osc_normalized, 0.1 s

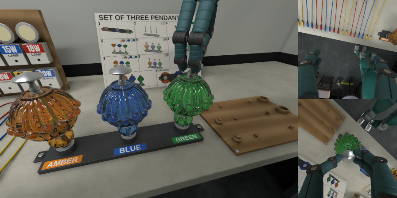R 384 -175 181, -1 0 -100, -61 80 0, 27, tips 0 -22 144, 12 22 146, -12 22 146. L 335 372 292, 0 0 -100, 7 -100 0, 126, tips 0 75 145, 12 -74 147, -12 -74 147. Base. Head -18 32. Camera 193 -28 243, 80 -26 -53, -31 -95 0

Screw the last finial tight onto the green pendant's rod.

[0.000, -0.001, -0.004, 0.006, -0.004, -0.330, 0.81, 0.000, 0.000, 0.000, 0.000, 0.000, 0.000, 0.000, 0.000, 0.000, 0.000, 0.000, 0.000, 0.000, 0.000, 0.000, -1.00, 0.000, 0.000, 0.000, 0.000, 0.000, 0.000, 0.000, 0.000, 0.000, 0.000, 0.000, 0.000, 0.000, 0.000]
